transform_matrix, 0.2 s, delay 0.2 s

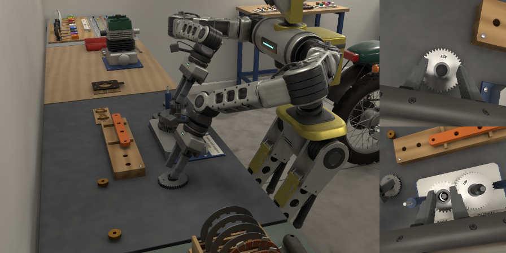R 425 33 171, 50 2 -86, 3 -100 -1, 25. L 497 243 43, 50 1 -87, 2 -100 0, 51. Base. Camera 710 1248 648, -23 -88 -42, -97 26 -1
right matrix: 0.865 0.028 0.502 0.425 0.021 -1.000 0.020 0.033 0.502 -0.006 -0.865 0.171; gripper: 0.025
left matrix: 0.866 0.023 0.499 0.497 0.019 -1.000 0.014 0.243 0.499 -0.002 -0.866 0.043; gripper: 0.051
base: 0.000 0.000 0.000

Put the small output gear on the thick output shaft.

right matrix: 0.864 0.029 0.503 0.424 0.021 -1.000 0.021 0.032 0.503 -0.007 -0.864 0.154; gripper: 0.001
left matrix: 0.865 0.022 0.501 0.497 0.017 -1.000 0.013 0.243 0.501 -0.003 -0.866 0.027
